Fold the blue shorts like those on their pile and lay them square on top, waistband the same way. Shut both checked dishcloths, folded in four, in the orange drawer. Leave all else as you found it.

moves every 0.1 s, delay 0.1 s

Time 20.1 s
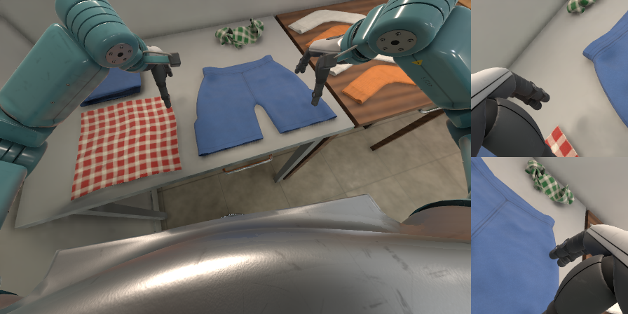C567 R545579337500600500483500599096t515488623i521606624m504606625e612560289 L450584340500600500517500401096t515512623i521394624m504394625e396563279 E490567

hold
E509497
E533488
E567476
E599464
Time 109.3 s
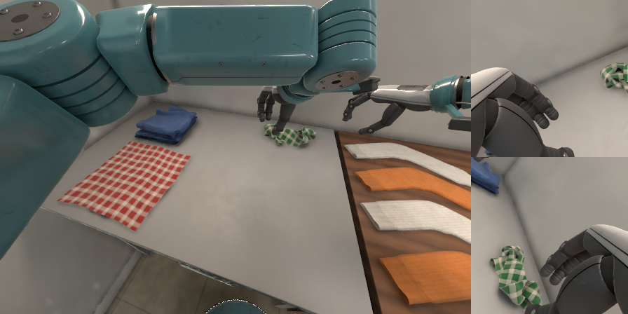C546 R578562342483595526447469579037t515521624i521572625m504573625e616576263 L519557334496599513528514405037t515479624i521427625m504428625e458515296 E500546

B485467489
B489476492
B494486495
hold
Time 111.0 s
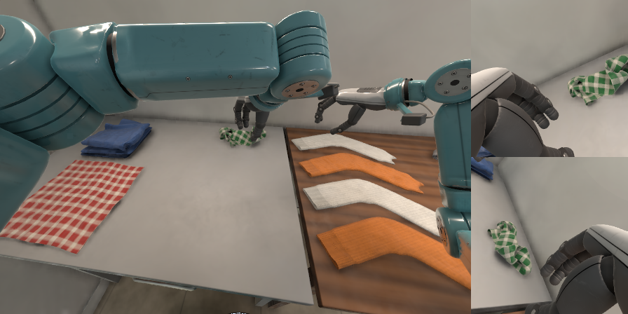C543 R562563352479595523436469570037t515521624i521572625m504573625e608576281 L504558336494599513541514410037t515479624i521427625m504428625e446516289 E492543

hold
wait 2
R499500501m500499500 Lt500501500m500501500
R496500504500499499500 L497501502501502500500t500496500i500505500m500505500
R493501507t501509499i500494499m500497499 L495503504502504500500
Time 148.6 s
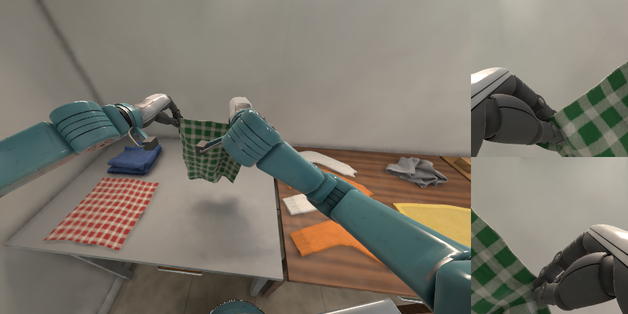C543 R499562351500582558499442582000t515543625i522552626m504546625e556583304 L455562356522581554480558421000t514454625i522448626m505448626e381556270 E491543

R504500525501500500500 L501500525502499500500
R504500527502501500500 L501500527
R505501529e509495502 L502501528502499501500
R505502530502500500500e509495502 L502502529
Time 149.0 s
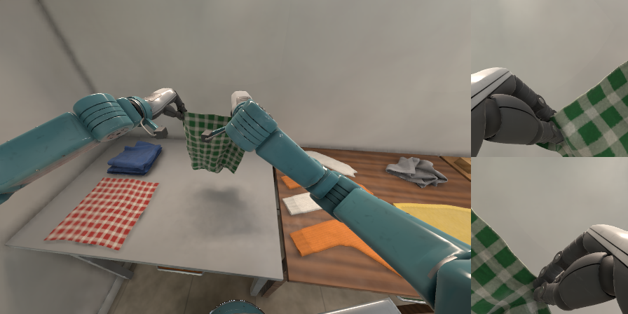C543 R500562362500581559500441581000t515543625i522552626m504546625e558582305 L456562367521580556481559422000t514454625i522448626m505448626e386557275 E491543

R505504530e508497502 L502504530502499500500
R505505530502500500500e506498501 L501506530502499500500
R505507529502500500500e506499501 L501507530502499500500
R505509528503500500500e505499500 L501509528503500500500
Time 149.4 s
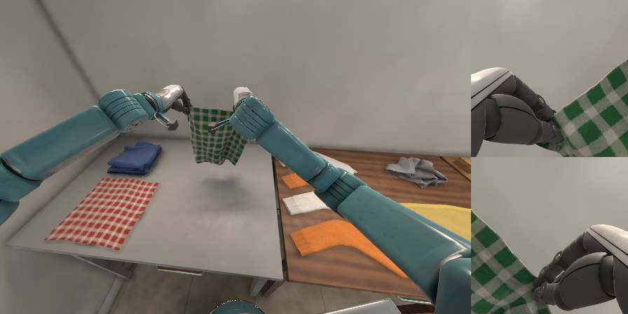C543 R501564375500579561499439579000t515543625i522552626m504546625e561580305 L457564380520579558481561423000t514454625i522448626m505448626e393557281 E491543

R505511527503500500500 L501512527503500500500
R505512526503500500500 L501513526503499499500
R505514524503500500500 L501514524503499499500
R505514523 L500514522503500499500
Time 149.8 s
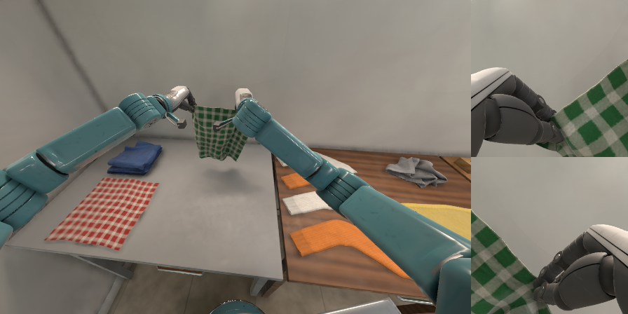C543 R502569384500577563499437577000t515543625i522552626m504546625e561581305 L458569389520577561482564425000t514454625i522448626m505448626e399559284 E491543

R504514520502500500500 L500514520
R504513518503501500500 L500514518502500499500
R504512516 L500512516
R503511513502500500500 L499511513502500500500
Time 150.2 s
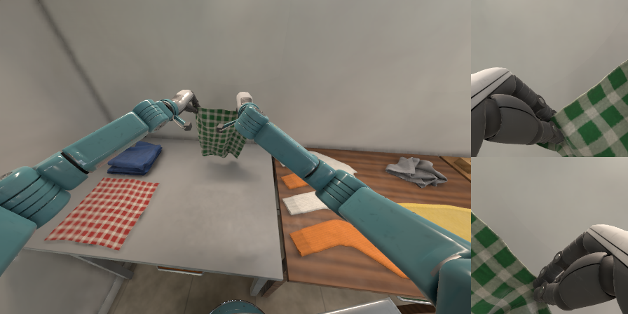C543 R503575393500575566500434575000t515543625i522552626m504546625e561582304 L459575398521575563482566427000t514454625i522448626m505448626e407561288 E491543

R502513507 L499513507
R502517501 L498517501
R502520497 L498520497
R501522496e505509494 L498523495
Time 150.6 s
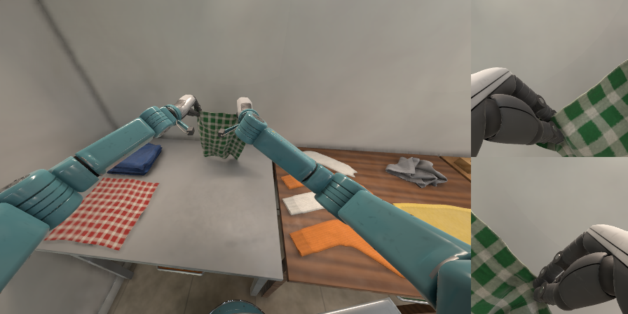C543 R503581394499574567499433574000t515543625i522552626m504546625e561584303 L459581399521574564481567428000t514454625i522448626m505448626e409565288 E491543

R501524494 L497525493e498517493
R501525491 L497525491e496518491
R501526487 L497525487e495520488
R501526485 L497526484e494523485
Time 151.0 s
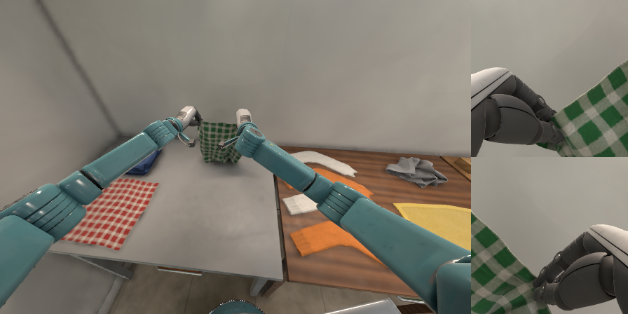C543 R503591390499574567499433574000t515543625i522552626m504546625e563589299 L459591395521574564482567428000t514454625i522448626m505448626e408573284 E491543

R500525481 L496526481e493524483
R499526478 L496526478e491525480
R499525476 L496525475e491524478
R499525474 L495526473e491524476
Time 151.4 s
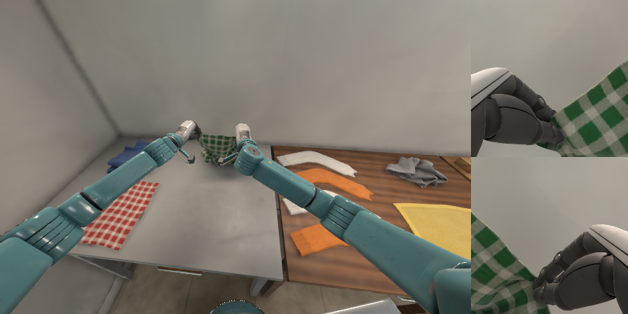C543 R502601381499574567499433574000t515543625i522552626m504546625e565596293 L458601386521574564482567428000t514454625i522448626m505448626e405583276 E491543

R499525472 L495526472e492523474
R499526472 L495526472e493523474
R499526473 L496525473e494521474
R499525473 L496525473e495520473
